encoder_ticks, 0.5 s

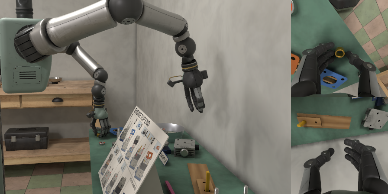R joints 119 45 -124 88 -67 9 58, 648 -349 266, 26 -3 -96, 27 96 4, 25, tips 0 -23 145, 23 21 147, 0 20 147, -23 21 147. L joints 89 50 -124 114 -58 -14 93, 418 267 17, 1 0 -100, -54 84 -1, 29, tips 0 25 145, 23 -22 146, 0 -21 146, -23 -21 147. Torso joints 784. Base. Camera -10 -1405 512, 38 91 -17, 92 -38 1
3399,2561,633,3049,1290,2149,2708,25,0,-23,145,23,21,147,0,20,147,-23,21,147,3062,2621,642,3343,1390,1887,3102,29,0,25,145,23,-22,146,0,-21,146,-23,-21,147,784,0,0,2048

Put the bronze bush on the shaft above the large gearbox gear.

3399,2560,633,3047,1290,2149,2707,25,0,-23,144,23,20,147,0,20,147,-23,20,147,3060,2620,641,3341,1393,1886,3100,21,0,23,146,23,-18,146,0,-18,146,-23,-17,147,784,0,0,2048
